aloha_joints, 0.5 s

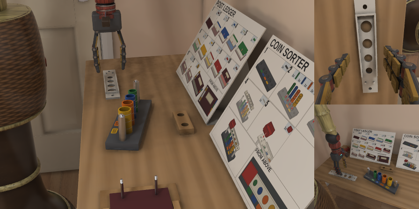R joints 19 15 45 110 -3 9 -88, 396 -125 837, 0 -1 -100, -95 30 0, 68. Torso joints 292. Base. Camera -8 -1383 1302, 38 82 -43, 90 -43 -3
[0.324, 0.261, 0.783, 1.927, -0.061, 0.166, -1.530, 0.52, 0.292, 0.000, 0.000, 0.000]

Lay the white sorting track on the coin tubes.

[0.303, 0.287, 0.800, 1.916, 0.021, 0.137, -1.602, 0.52, 0.292, 0.000, 0.000, 0.000]
